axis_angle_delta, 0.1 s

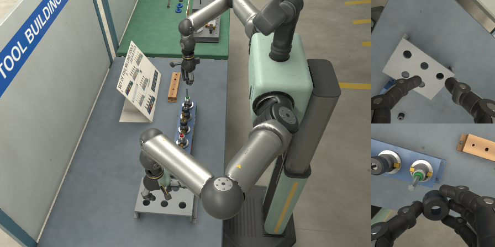R 408 -377 232, 1 0 -100, 33 -94 0, 33, tips 0 -22 144, 23 17 145, 0 28 147, -23 17 145. L 453 349 316, 1 0 -100, 85 52 1, 32, tips 0 26 145, 23 -103 129, 0 -24 146, -23 -102 129. Base. Camera 259 891 1346, 9 -65 -75, -99 -9 -5

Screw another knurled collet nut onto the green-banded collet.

right position: 1.2 2.8 0.8; rotation: 0.00 0.01 1.00 6.0; gripper: 1.8; thumb: 0.0 0.9 -0.3; index: 0.0 0.0 0.0; middle: 0.0 -1.5 -0.4; ring: 0.0 0.0 0.0
left position: 0.0 0.1 0.0; rotation: -0.96 -0.28 0.04 0.1; gripper: 3.2; thumb: 0.0 0.0 0.0; index: 0.0 0.0 0.0; middle: 0.0 0.0 0.0
base: 0.0 0.0 0.0
